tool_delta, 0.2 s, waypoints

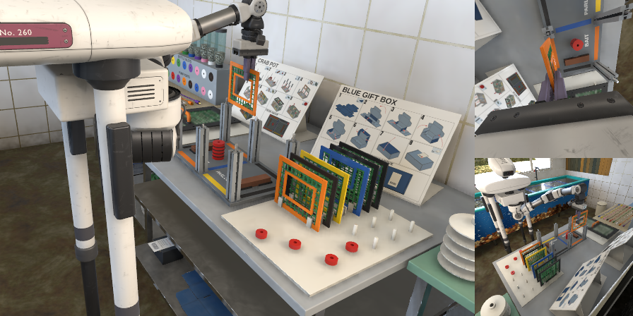R 57 308 1368, 0 100 0, -86 0 -52, 4. Base. Camera 1405, 3 41 91, 100 -6 0

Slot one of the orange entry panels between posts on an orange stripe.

R500500510500500500496
